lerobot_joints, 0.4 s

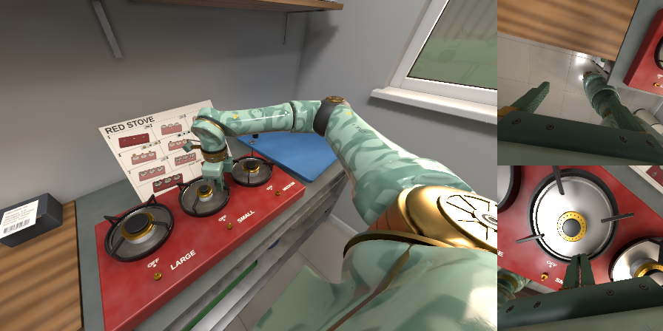R joints 97 48 -93 107 -124 105 -17, 469 -223 127, 0 0 -100, 68 -73 0, 5. L joints 158 73 -130 122 154 -121 86, 357 354 283, 0 0 -100, 0 -100 0, 110. Torso joints 333. Base. Head -41 40. Camera 133 -55 519, 58 -50 -64, -65 -76 0
{"right_j1.pos": 97.0, "right_j2.pos": 48.2, "right_j3.pos": -93.0, "right_j4.pos": 107.0, "right_j5.pos": -124.1, "right_j6.pos": 105.0, "right_j7.pos": -17.4, "right_grip.pos": 4, "left_j1.pos": 157.9, "left_j2.pos": 73.1, "left_j3.pos": -130.4, "left_j4.pos": 122.0, "left_j5.pos": 154.4, "left_j6.pos": -121.1, "left_j7.pos": 86.1, "left_grip.pos": 100, "t1.pos": 333.1, "forward.pos": 0.0, "left.pos": 0.0, "turn_left.pos": 0.0, "pan.pos": -40.6, "tilt.pos": 39.9}

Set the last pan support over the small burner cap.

{"right_j1.pos": 96.8, "right_j2.pos": 48.1, "right_j3.pos": -93.1, "right_j4.pos": 107.0, "right_j5.pos": -124.2, "right_j6.pos": 104.9, "right_j7.pos": -17.1, "right_grip.pos": 40, "left_j1.pos": 157.9, "left_j2.pos": 73.1, "left_j3.pos": -130.4, "left_j4.pos": 121.9, "left_j5.pos": 154.4, "left_j6.pos": -121.1, "left_j7.pos": 86.0, "left_grip.pos": 100, "t1.pos": 333.0, "forward.pos": 0.0, "left.pos": 0.0, "turn_left.pos": 0.0, "pan.pos": -40.6, "tilt.pos": 39.9}
